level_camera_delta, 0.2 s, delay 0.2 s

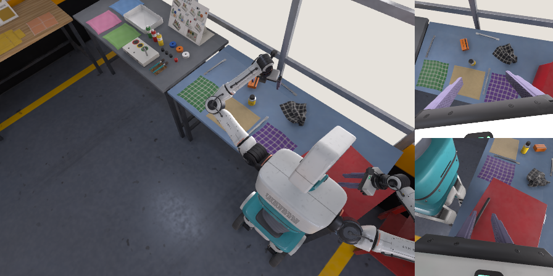R 591 1251 420, -42 84 34, 60 -2 80, 44. L 234 1060 916, 16 93 34, 90 0 -43, 128. Base. Camera 1489, -7 87 48, 100 8 0

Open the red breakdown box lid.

R490512499498528519500 L500500500 B500500500
